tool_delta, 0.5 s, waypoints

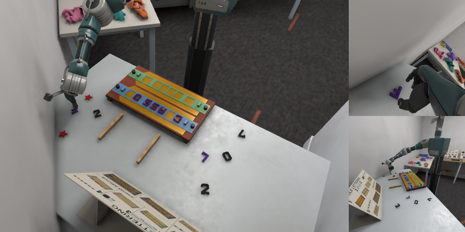R -399 871 718, 0 100 0, -63 0 78, 32, tips 15 14 124, 15 79 125, 7 44 74, -10 40 66, -21 40 59. Base. Camera 886, 5 79 61, 100 -6 0

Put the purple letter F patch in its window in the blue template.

R499497536500500500499t500500500i500500500m500500499r500500499l500500500 B500500500
